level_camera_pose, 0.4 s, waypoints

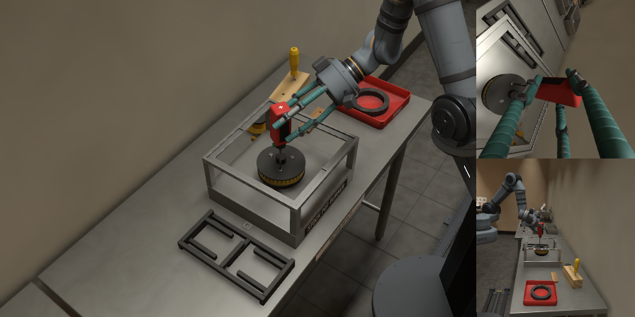R 51 798 872, -81 50 -30, -22 -74 -63, 60. Base. Camera 1087, -5 72 69, 100 7 0
R513700468419550470478426437060 B500500500

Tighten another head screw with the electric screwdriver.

R512702468419551470477426437039
